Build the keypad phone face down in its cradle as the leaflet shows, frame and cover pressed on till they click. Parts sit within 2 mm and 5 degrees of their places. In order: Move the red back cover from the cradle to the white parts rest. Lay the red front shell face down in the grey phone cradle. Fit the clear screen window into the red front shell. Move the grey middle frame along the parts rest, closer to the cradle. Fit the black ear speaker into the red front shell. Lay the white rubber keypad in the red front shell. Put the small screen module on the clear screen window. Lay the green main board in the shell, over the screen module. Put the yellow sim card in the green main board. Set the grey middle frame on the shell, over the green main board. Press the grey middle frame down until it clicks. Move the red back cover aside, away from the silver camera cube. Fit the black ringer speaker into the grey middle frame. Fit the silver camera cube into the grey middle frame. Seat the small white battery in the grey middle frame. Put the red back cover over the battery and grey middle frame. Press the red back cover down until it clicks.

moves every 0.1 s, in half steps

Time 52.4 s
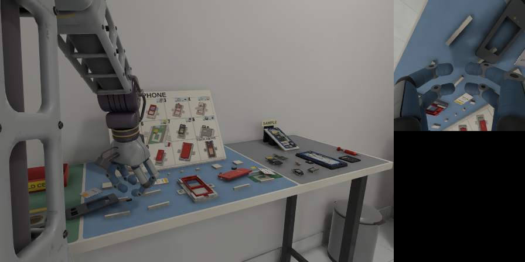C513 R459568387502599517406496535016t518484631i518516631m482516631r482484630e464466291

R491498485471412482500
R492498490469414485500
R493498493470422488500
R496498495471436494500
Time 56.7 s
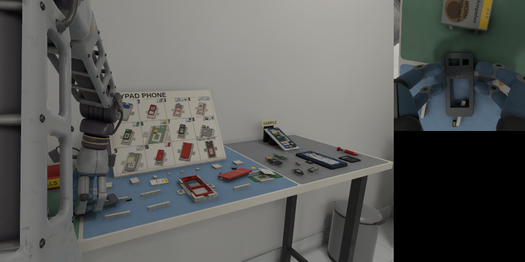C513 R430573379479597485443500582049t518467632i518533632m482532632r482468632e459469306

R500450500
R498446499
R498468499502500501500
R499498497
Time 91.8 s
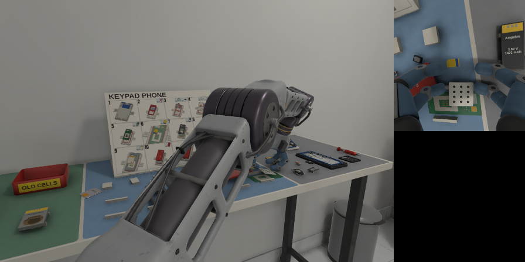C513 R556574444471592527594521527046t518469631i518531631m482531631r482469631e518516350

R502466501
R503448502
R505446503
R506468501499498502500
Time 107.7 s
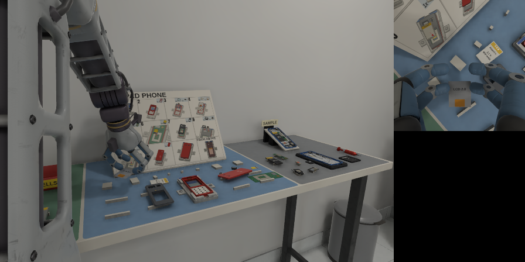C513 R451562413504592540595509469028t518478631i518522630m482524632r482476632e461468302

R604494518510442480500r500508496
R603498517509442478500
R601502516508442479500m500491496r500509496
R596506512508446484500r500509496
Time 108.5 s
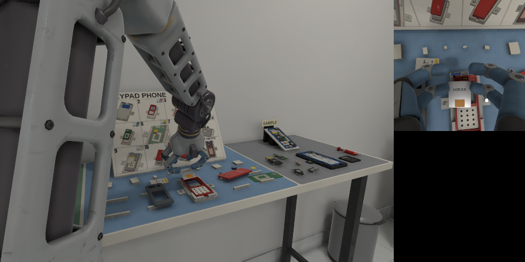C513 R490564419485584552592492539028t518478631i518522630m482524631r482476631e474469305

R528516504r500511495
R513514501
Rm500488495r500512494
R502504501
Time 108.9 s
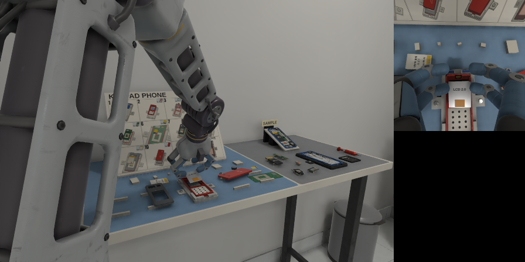C513 R493566419484584552591492540028t518478631i518522630m482524631r482476631e476470307

Rm500488494
Rm500487494r500513494
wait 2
R500504500500498500500r500514493
R500508500m500486493
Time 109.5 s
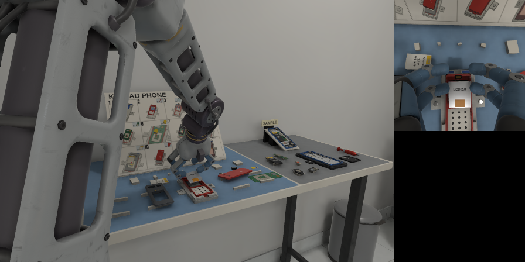C513 R493567420484584552591492541028t518478631i518522630m482524631r482476631e476470308

R500512500
R500512500499498502500m500485493r500515493
R498510499
R500508500
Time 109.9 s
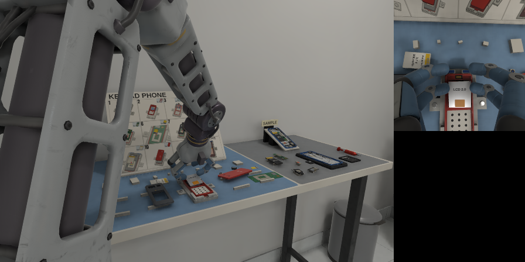C513 R493569420483584552591493542028t518478631i518522630m482524631r482476631e477471309

R498506499m500484492r500516492
R498504496
hold
Rm500483492r500517492
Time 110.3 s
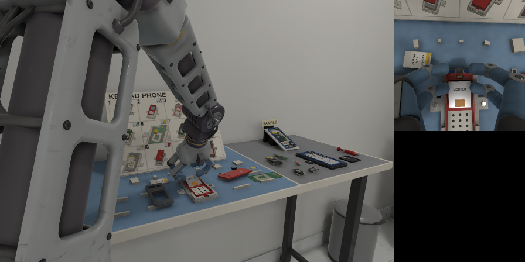C513 R492569419483584552591493542028t518478631i518522630m482524631r482476631e476471309

hold
Rm500483491
Rt500498500i500503500m500484491r500516492
Rt500494500i500506500m500488492r500512492
Rt500493500i500507500m500490492r500510493
Rm500491493r500509493
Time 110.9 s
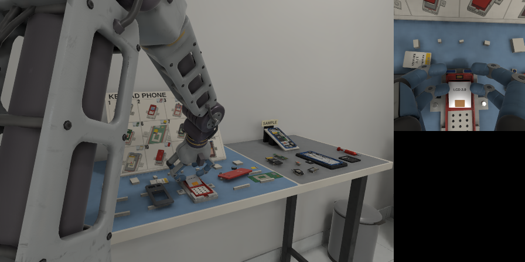C513 R492569419483584552591493542038t518473631i518526630m482525630r482476630e477471309

Rm500492494r500508494
Rm500492495r500507495
Rm500493496r500506496
Rm500494497
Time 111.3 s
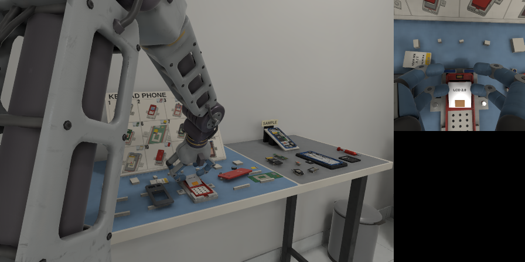C513 R492569419483584552591493542043t518470631i518529630m482525628r482475628e477471309

Rm500494498r500505497
Rm500495499r500504498
Rm500496499r500503499
Rm500497500
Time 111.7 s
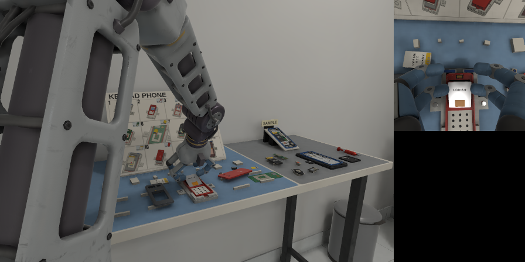C513 R493570419483584552591493542043t518470631i518529630m482525628r482475628e477471309

Rr500502500
Rm500498500r500501501
Rm500499500r500500501
Rm500500501r500499501
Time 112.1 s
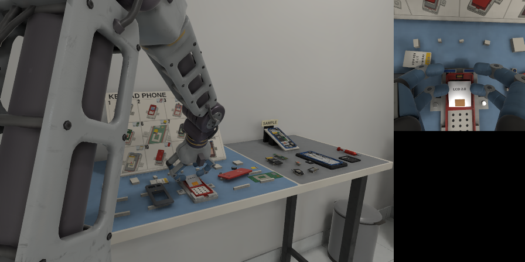C513 R493570419483584552591493542043t518470631i518529630m482525629r482475629e477471309

Rm500501501
Rm500503501r500497501
Rm500504501r500496501
Rr500497501
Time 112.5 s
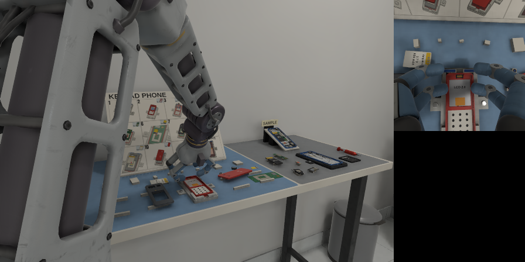C513 R493569419483584552591493542043t518470631i518529630m482527630r482473630e477471309

hold
hold
R500492500t500499500i500501500m500502500r500498500
R501486498t500498500i500503500m500503500r500497500
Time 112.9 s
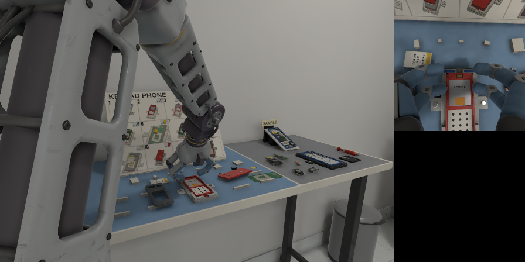C513 R493568419483584552591493542043t518470631i518530630m482529630r482470630e476471309

R509478501t500498500m500503500
R520476505500502500500
R545476514495514497500
R573478522490528494500
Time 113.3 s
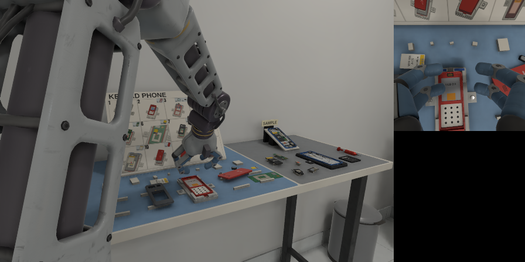C513 R499564421488585551593492536047t518468631i518532630m482532630r482468630e477470308

R592484526488546493500
R599490526490558494500
R602494526494564499500
R605496525501566503500
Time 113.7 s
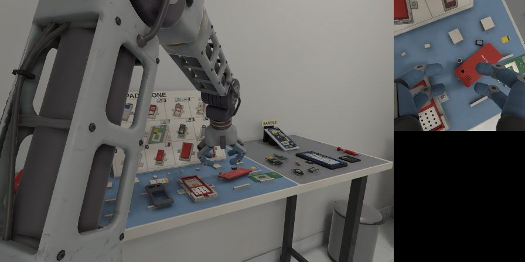C513 R521562426509589545600492496047t518468631i518532630m482532630r482468630e481473315

R605498521506568509500
R605500521508568514500
R606502519507570519500
R606506519503572521500
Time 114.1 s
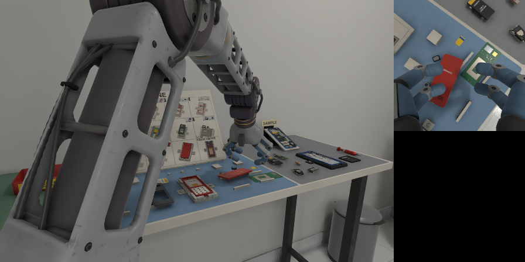C513 R541562429520588542589502454047t518468631i518532630m482532630r482468630e488478322

R603508517497574520500
R596512515490574515500
R577512513486566508500
R560512509486554500500
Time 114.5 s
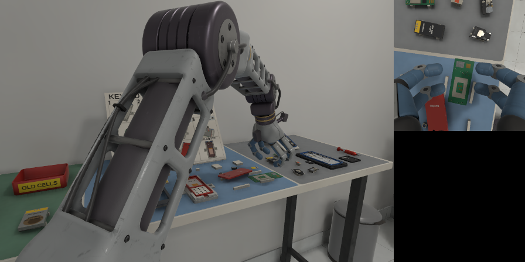C513 R562564432528593522550505414047t518468631i518532630m482532630r482468630e498489335

R536512506488536497500
R520512503492522497500
hold
R503502499
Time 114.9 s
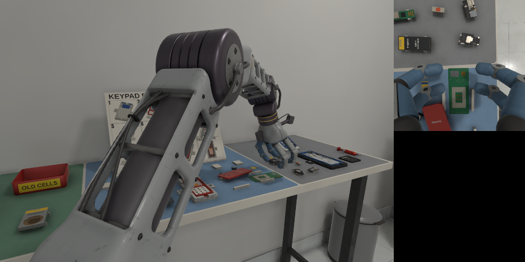C513 R566566432532594513537501407047t518468631i518532630m482532630r482468630e501495341

R500500500
hold
R499502502
R498510503497500501500
R498522503
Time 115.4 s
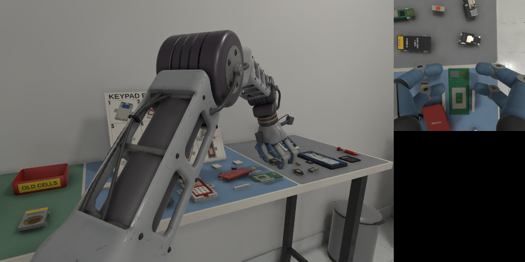C513 R566568432532594512538500407047t518468631i518532630m482532630r482468630e501496342

R498534503
R499536502
R499532502
R500520500
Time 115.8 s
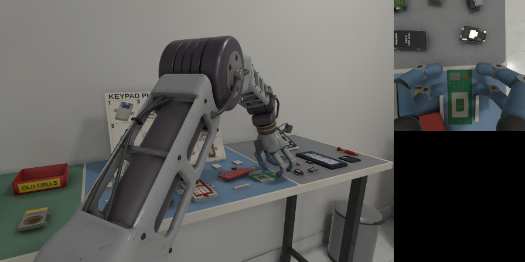C513 R566574433532594512538500407047t518468631i518532630m482532630r482468630e502497343

hold
hold
R500500500
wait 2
R500502500
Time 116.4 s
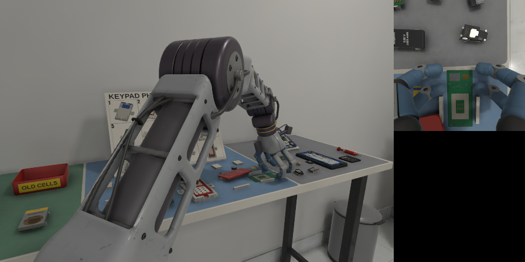C513 R566575433532594512538500407047t518468631i518532630m482532630r482468630e502498344

R500506500
R500506500
R500506500
R500506500
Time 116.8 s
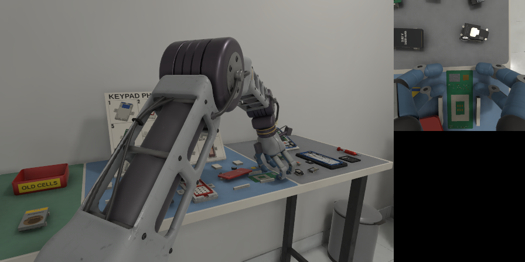C513 R566576433532594512538500407047t518468631i518532630m482532630r482468630e502498344

R500506500
R500500500
hold
Rr500499501
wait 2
R500500500
Rt500503500i500497500m500497500r500503500
Rt500504500i500495500m500495500r500505500
hold
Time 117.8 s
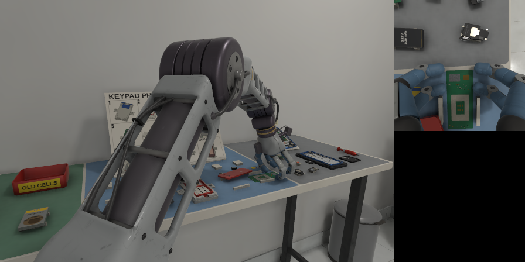C513 R566576433532594512538500407041t518471631i518529630m482529630r482471630e502498344

Rt500504500i500495500m500495500r500505500
Rt500503499i500497499m500497499r500503499
Rt500504499i500495498m500494498r500506498
Rt500504498i500494497m500492497r500508497
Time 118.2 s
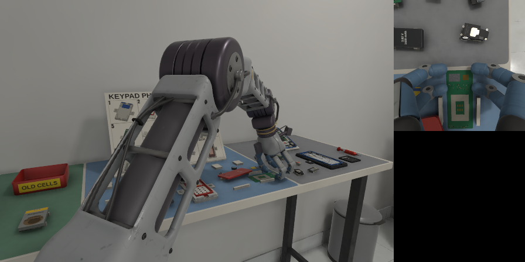C513 R566576433532594512538500407032t518476630i518524629m482528631r482472631e502498344

hold
R500502500i500497499
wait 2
Rt500497502i500505503m500497500r500503500
hold
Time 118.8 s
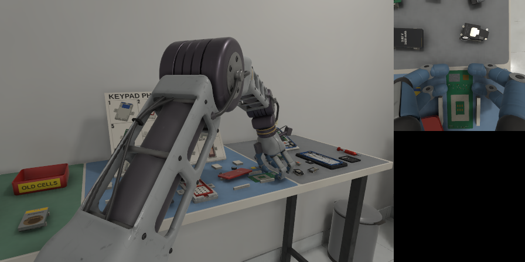C513 R566576433532594512538500407027t518477629i518521628m482528631r482472631e502498344

Rm500496500r500504500
Rr500505500
R500492500m500495499
R500480500r500506499
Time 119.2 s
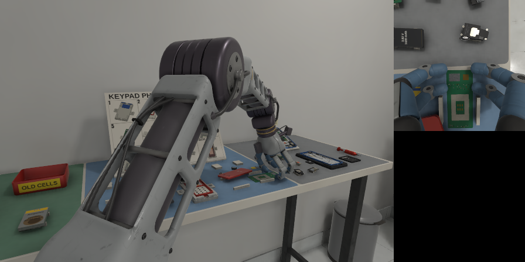C513 R566575433531594512538500407034t518475630i518525630m482528631r482472632e502498344

R500470500m500494498
R496470500r500506498
R482470496499496502500m500493498r500507498
R460464489501488503500r500507497
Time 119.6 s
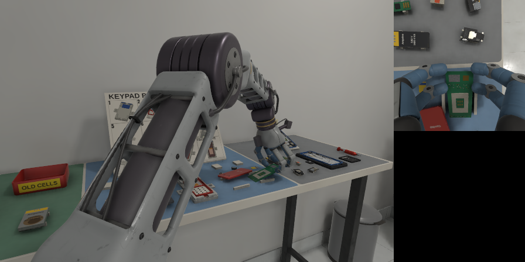C513 R564569432531594512539499408034t518475630i518525630m482528631r482472632e501496342

R434462485506470501500m500492498r500508497
R408468481512446500500
R393478478513426498500m500491497
R389486478507418493500r500509496
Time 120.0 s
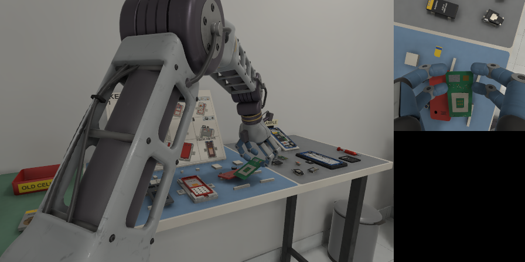C513 R547563429524593528568505427034t518475630i518525630m482528632r482473632e491483329

R386492479501416487500m500490496
R386496479496414483500r500510496
R387500477493414484500
R391506475491416488500m500489495r500511495
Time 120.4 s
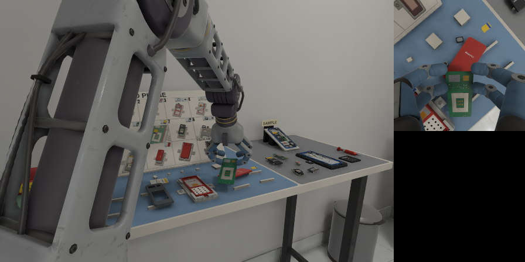C513 R526562426515591538596496472034t518475630i518525630m482528632r482473632e482475318

R394508474493420493500m500488495
R399510473496426500500
R413514474501438503500m500488494r500512494
R428518479502458504500m500487494
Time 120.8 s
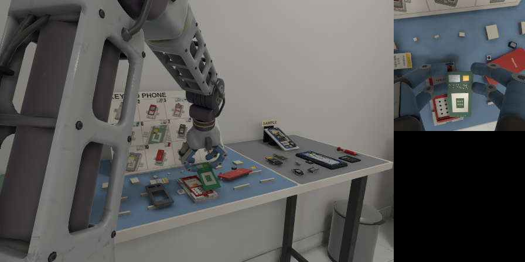C513 R501564420495592539594491532034t518475630i518525630m482528632r482472631e477472312

R452520487501478503500r500513494
R472520492m500486493
R490514496499498502500
Rr500514494
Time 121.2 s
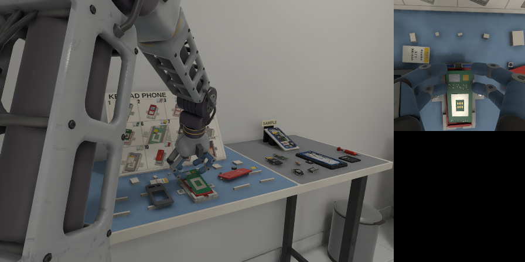C513 R494568418491592539591492541034t518475630i518525630m482527631r482472631e475471311

R500502500m500485493r500515493
hold
Rr500516493
Rm500484492
hold
R500506500492500497500r500517492
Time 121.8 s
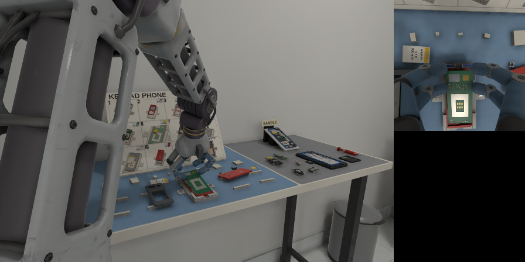C513 R494568418490592538591493541034t518475630i518525630m482527631r482472631e476471311

R502510501487500494500m500483492
R501512503484502492500r500518492
R501508503485502493500r500518491
R499508502m500482491r500519491
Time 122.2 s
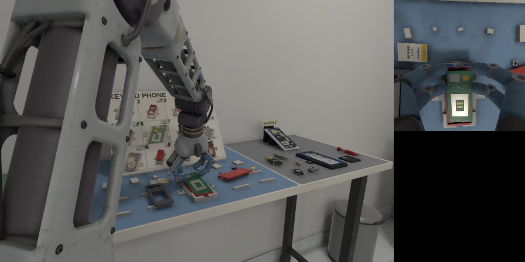C513 R494570418495596529591493541034t518475630i518525630m482527631r482472631e475473316

R501508498
R499504497m500481491r500520491
R499502494r500520490
hold
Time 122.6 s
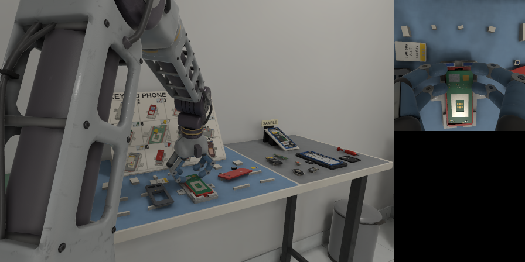C513 R494571417495596528591493541034t518475630i518525630m482527631r482472631e475473316

Rm500480490r500521490
hold
Rm500479490r500522489
Rt500497500i500504500m500482491r500519490
Rt500493500i500507500m500486491r500515491
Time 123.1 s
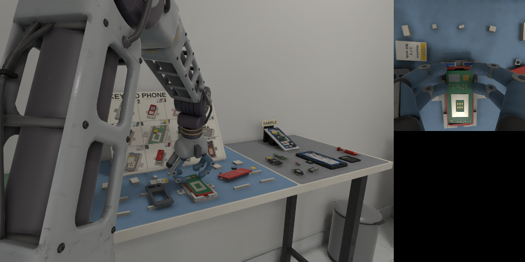C513 R494571417495596528591493541037t518473630i518527630m482528631r482472631e475473316

Rt500493501i500507501m500487493r500514492
Rm500488493r500513493
Rm500489495r500512494
Rr500511495
Rm500490495r500510495
Rm500491496r500509496
Rr500508496
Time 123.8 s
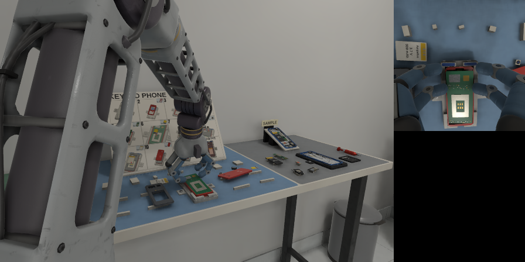C513 R494571417495596528591493541049t518467631i518532631m482528630r482473630e475473316

Rm500492497r500507497
Rm500493498r500506497
Rm500494498r500505498
Rm500495498r500504498
Rm500496499r500503499
Rm500497499r500502499
Rm500498500r500501500
Rm500499500
Rr500499500
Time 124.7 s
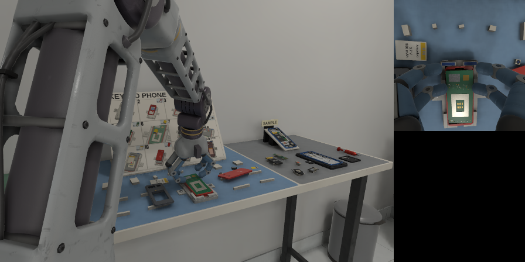C513 R494571417495596528591493541049t518467631i518532631m482528630r482472630e475473316

Rm500501501r500499501
Rr500497501
Rm500504501r500496501
Rm500504501r500496501
